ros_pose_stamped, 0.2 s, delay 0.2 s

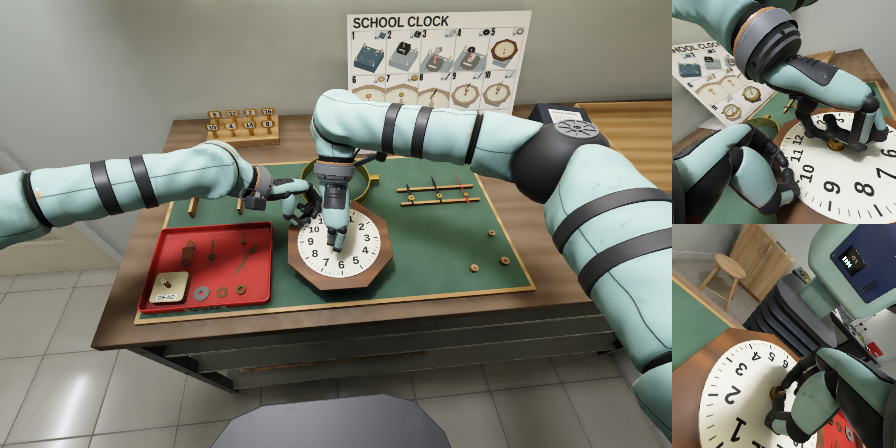R 436 -40 70, -1 0 -100, -98 18 1, 6, tips 15 26 90, 15 51 91, 6 37 56. L 484 5 64, -34 -36 -87, -71 70 -1, 0, tips 15 -31 91, 15 -48 92, 5 -37 62. Base. Head -5 46. Camera 149 -6 520, 58 -6 -81, -8 -100 1
right_pose: {position: {x: 0.4359, y: -0.0402, z: 0.0699}, orientation: {x: 0.640, y: -0.768, z: -0.004, w: 0.003}}
right_gripper: {position: 0.0058}
right_thumb: {thumb_x: 0.0146, thumb_y: 0.0256, thumb_z: 0.0905}
right_index: {index_x: 0.0149, index_y: 0.0514, index_z: 0.0913}
right_middle: {middle_x: 0.0056, middle_y: 0.0366, middle_z: 0.0560}
left_pose: {position: {x: 0.4836, y: 0.0049, z: 0.0644}, orientation: {x: 0.370, y: -0.893, z: 0.104, w: 0.234}}
left_gripper: {position: 0.0000}
left_thumb: {thumb_x: 0.0148, thumb_y: -0.0311, thumb_z: 0.0906}
left_index: {index_x: 0.0154, index_y: -0.0475, index_z: 0.0917}
left_middle: {middle_x: 0.0053, middle_y: -0.0367, middle_z: 0.0621}
base: {forward: 0.0000, left: 0.0000, turn_left: 0.000}
head: {pan: -0.086, tilt: 0.801}

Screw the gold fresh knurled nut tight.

right_pose: {position: {x: 0.4371, y: -0.0410, z: 0.0684}, orientation: {x: 0.389, y: -0.921, z: -0.003, w: 0.003}}
right_gripper: {position: 0.0000}
right_thumb: {thumb_x: 0.0153, thumb_y: 0.0296, thumb_z: 0.0894}
right_index: {index_x: 0.0158, index_y: 0.0491, index_z: 0.0896}
right_middle: {middle_x: 0.0056, middle_y: 0.0365, middle_z: 0.0565}
left_pose: {position: {x: 0.4833, y: 0.0049, z: 0.0636}, orientation: {x: 0.370, y: -0.893, z: 0.104, w: 0.234}}
left_gripper: {position: 0.0005}
left_thumb: {thumb_x: 0.0137, thumb_y: -0.0302, thumb_z: 0.0914}
left_index: {index_x: 0.0153, index_y: -0.0472, index_z: 0.0917}
left_middle: {middle_x: 0.0052, middle_y: -0.0367, middle_z: 0.0626}
base: {forward: 0.0000, left: 0.0001, turn_left: 0.000}
